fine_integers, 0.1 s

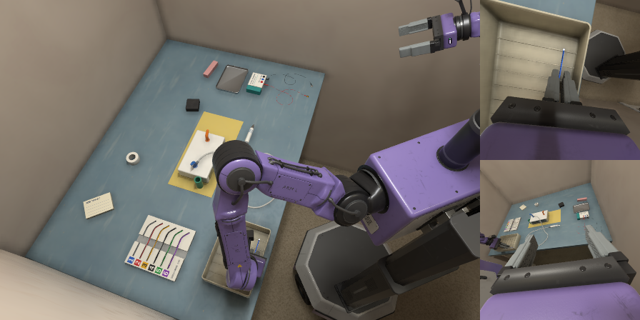R 418 -121 1236, 48 76 -43, 82 -57 -11, 94. L 97 471 829, 35 -30 -89, -65 -76 0, 10. Base. Camera -131 550 1894, 47 -13 -87, -35 -94 -5
41843,-12147,123556,-20411,-9815,-11995,9400,9700,47061,82859,27235,-9990,6689,973,0,0,0

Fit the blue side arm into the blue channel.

41846,-12155,123552,-20412,-9815,-11996,9400,9705,47062,82350,27235,-10000,6690,986,-1,0,0
